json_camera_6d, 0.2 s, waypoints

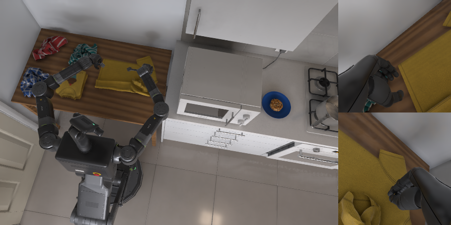R -179 -285 1817, -6 40 91, 15 -90 41, 0, tips 14 44 124, 22 51 126, 4 49 125, -13 51 122, -27 53 109. L -501 -338 1738, -5 33 94, -16 93 -34, 32, tips 15 -23 124, 21 -70 126, 4 -70 125, -12 -71 121, -28 -72 109. Base. Camera 2441, 5 -34 -94
{"right": {"position": [-0.179, -0.285, 1.817], "rotation": [-0.987, -0.160, 0.004, 0.148, -0.902, 0.406], "gripper": 0.000, "thumb": [0.014, 0.044, 0.124], "index": [0.022, 0.051, 0.126], "middle": [0.004, 0.049, 0.125], "ring": [-0.013, 0.051, 0.122], "little": [-0.027, 0.053, 0.109]}, "left": {"position": [-0.501, -0.338, 1.738], "rotation": [0.986, 0.164, -0.006, -0.157, 0.928, -0.338], "gripper": 0.032, "thumb": [0.015, -0.023, 0.124], "index": [0.021, -0.070, 0.126], "middle": [0.004, -0.070, 0.125], "ring": [-0.012, -0.071, 0.121], "little": [-0.028, -0.072, 0.109]}, "base": [0.000, 0.000, 0.000]}

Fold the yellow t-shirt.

{"right": {"position": [-0.178, -0.285, 1.819], "rotation": [-0.987, -0.160, 0.004, 0.149, -0.902, 0.404], "gripper": 0.000, "thumb": [0.016, 0.050, 0.122], "index": [0.021, 0.047, 0.124], "middle": [0.004, 0.048, 0.124], "ring": [-0.013, 0.051, 0.122], "little": [-0.027, 0.053, 0.109]}, "left": {"position": [-0.501, -0.337, 1.739], "rotation": [0.986, 0.164, -0.006, -0.157, 0.928, -0.339], "gripper": 0.032, "thumb": [0.015, -0.023, 0.124], "index": [0.021, -0.070, 0.126], "middle": [0.004, -0.070, 0.125], "ring": [-0.012, -0.070, 0.122], "little": [-0.028, -0.072, 0.110]}, "base": [0.000, 0.000, 0.000]}
